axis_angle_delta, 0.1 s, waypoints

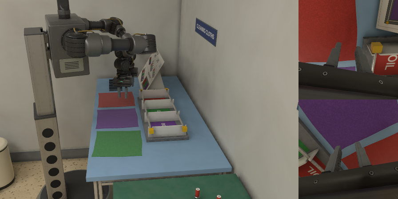R 356 1 913, 0 0 -100, -87 50 0, 32. L 459 182 912, 0 0 -100, 87 -50 0, 32. Base. Camera -99 -1652 1662, 33 85 -41, 94 -35 1

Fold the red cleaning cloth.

right position: 0.0 -0.1 0.0; rotation: 0.85 -0.52 -0.05 0.1
left position: 0.0 0.0 0.0; rotation: -0.05 -0.30 -0.95 0.8
base: 0.0 0.0 2.9
